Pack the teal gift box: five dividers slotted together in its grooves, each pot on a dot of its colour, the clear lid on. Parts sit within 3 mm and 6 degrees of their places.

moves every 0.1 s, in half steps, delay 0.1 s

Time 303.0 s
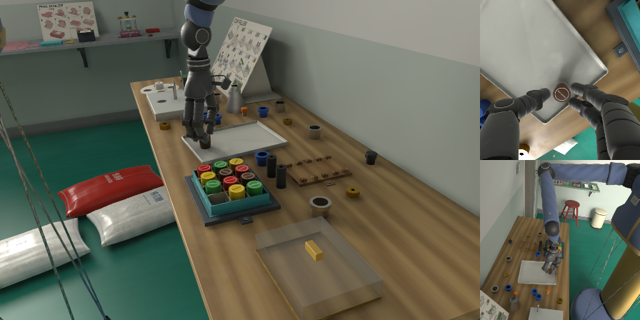C526 R471600500500600500461500408034t500471677i515528678m485527678e527464424

hold
Rt500504500i500496500m500496500
Rt500505500i500495500m500495500
Rt500505500i500495500
Rt500505500i500495500m500495500
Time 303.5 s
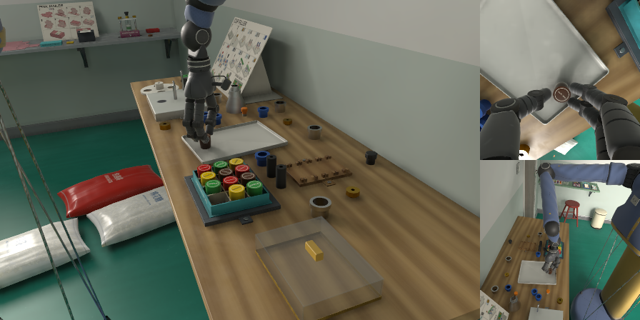C526 R471600500500600500461500408029t500474677i515525678m485525678e527464423

Rt500501500i500499500m500499500
Rt500503499i500498499m500498499
Rt500505498i500497499m500497499
hold
Rt500506498i500496499m500496499
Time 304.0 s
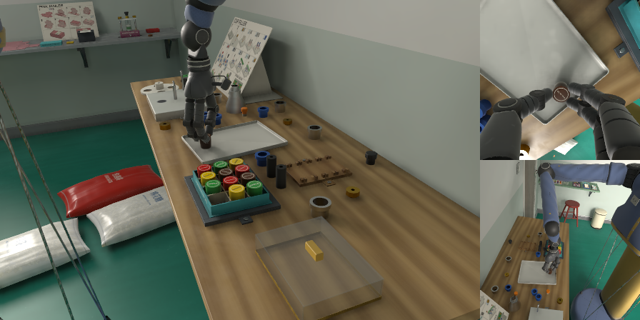C526 R471600500500600500461500408025t500476677i515524678m485523678e527464423

hold
hold
R496484500t500505499
R496468500
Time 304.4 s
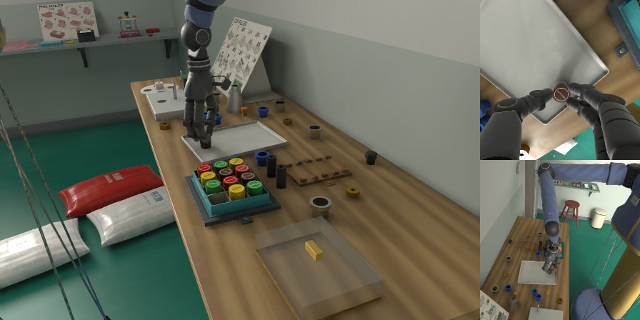C526 R471600500500600500461500408025t500476676i515524678m485523678e527464423

R498452500
R498444498
R501440480
R504442456e512454457
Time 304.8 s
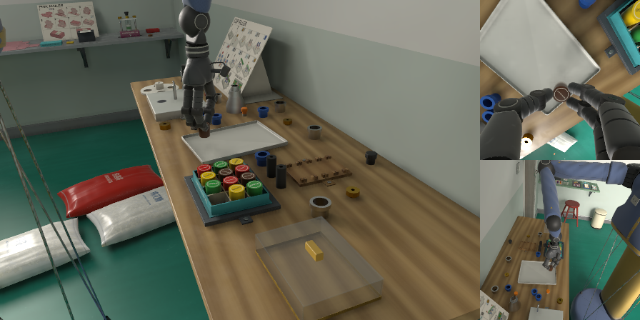C526 R472588499500600500461500408025t500476677i515523678m485523678e529456420

R510460428500502500500e514468431
R515480409500504500500e515484407
R513494397498504500500
R513496397
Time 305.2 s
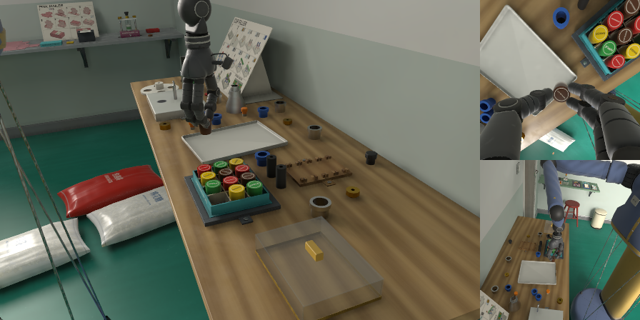C526 R475583483500600501459501409024t500476677i515523678m485523678e532451408

R513498401498502500500
R513498401500504500500
R513498401e494498378
R515498399498502500500e490494379
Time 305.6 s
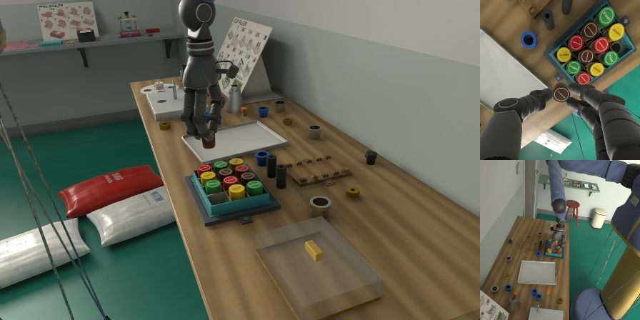C526 R478583461500600501457501410024t500476677i515523678m485523678e533451384

R515498399498502500500e482496377
R513498399498504500500e479496369
R513498397e469496370
R513502399498502500500e463498370
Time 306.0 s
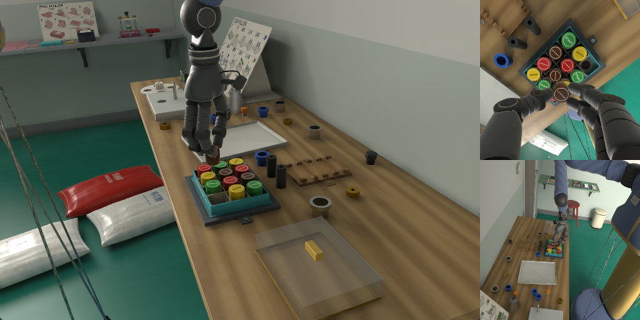C526 R483583436500600500455501411024t500476677i515523678m485523678e528450350

R513512413500502500500e458504386
R510524430
R504536462498502500500
R501544488
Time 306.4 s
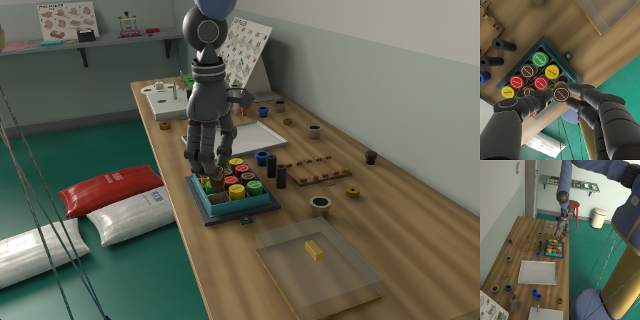C526 R485587421500600501454501411024t500476677i515523678m485523678e522451334

R498538504
R498526502
R496510500
hold
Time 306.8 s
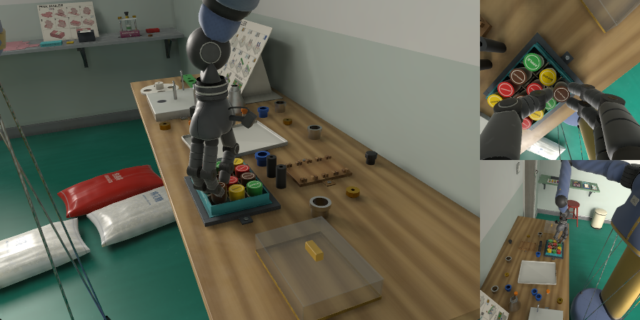C526 R486595421500600500454500411024t500476677i515523678m485523678e523455335

hold
hold
R498502502
R498508502e495512488
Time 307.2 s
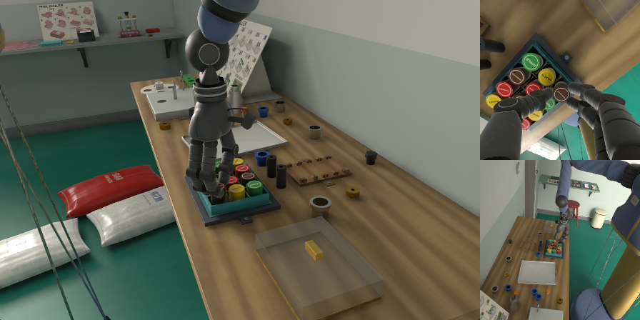C526 R485595420500600500454500411024t500476677i515523678m485523678e522456334

R498512502e493520484
R498510500t500504499i500497499m500497499e491522482
R496504500t500501500i500499500m500499500
Rt500499500i500501500m500501500
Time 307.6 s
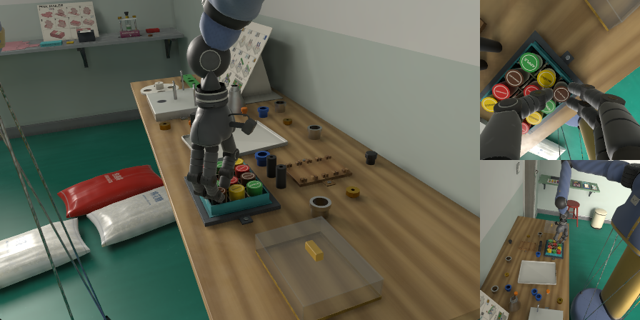C526 R485598420500600500454500411025t500476677i515524678m485523678e522459334

Rt500498500i500502500m500502500
R498498502t500497500i500503500m500503500
hold
Ri500501500m500501500
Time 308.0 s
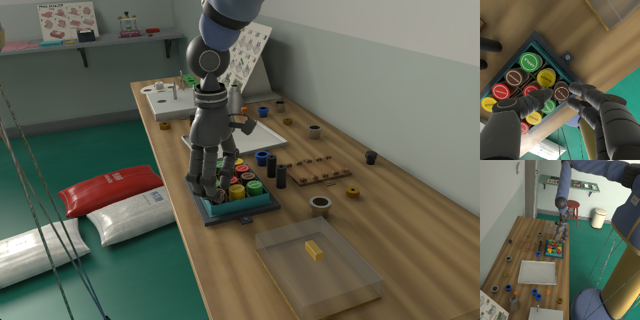C526 R485598421500600500454500411030t500473677i515526678m485525678e522460333

hold
hold
hold
R496474502
R500452498t500502500i500499500m500499500
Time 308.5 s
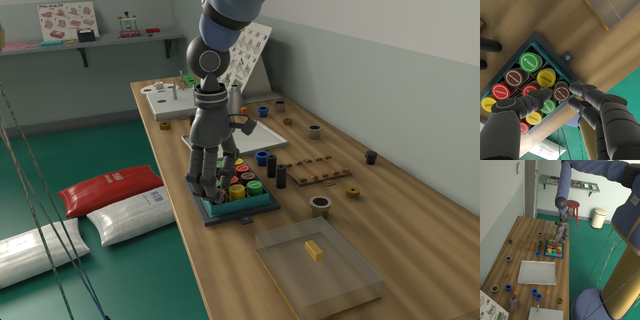C526 R485598420500600500454500411031t500472677i515527678m485526678e522460333

R513446481500510500500t500505498i500497499m500497499
R528454461500520500500t500502500i500497500m500498500
R543470442500526500500t500503499i500497499m500498499
R556486431500528500500t500499500i500499500m500499500e447478405
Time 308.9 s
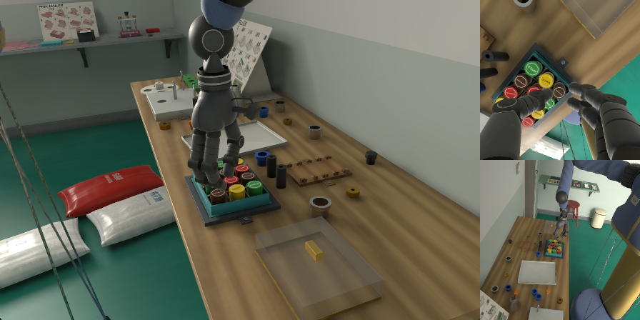C526 R490588415500600500445500416026t500476676i515524678m485524678e515454319

R562496427500530500500
R560498427500530500500
R560498425498530498500
R560496425498528498500
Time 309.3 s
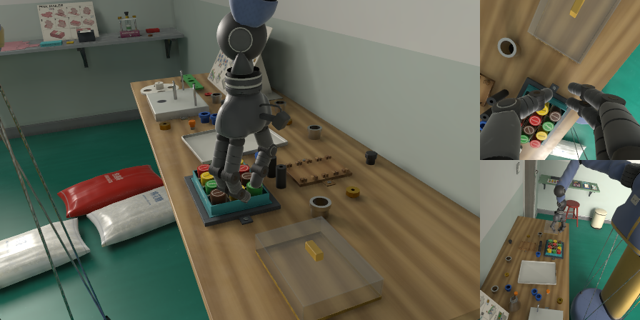C526 R502587401499600501430500429026t500475676i515524678m485523678e506452305

R560498427500528498500
R560498427500530500500
R560498425498530500500
R558500429498528498500
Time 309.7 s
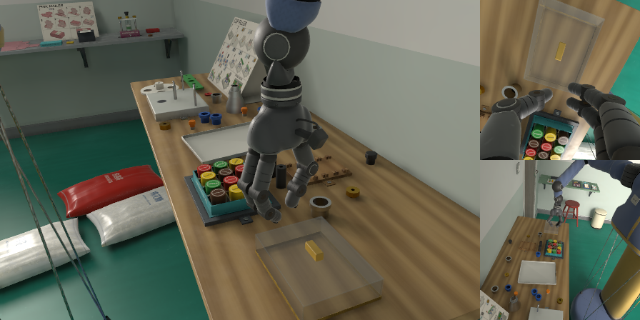C526 R518587383499600501415500448026t500475676i515524678m485523678e493451289

R545504446500526498500
R526506465500524498500
R511504485498514498500
hold
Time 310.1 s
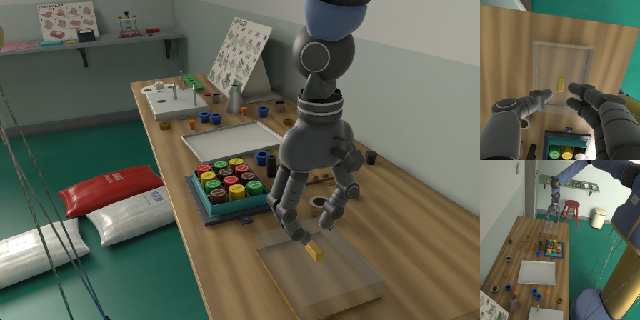C526 R526588372500600501407500464026t500475676i515524678m485523678e489450285

hold
R498496500500500500500
hold
hold
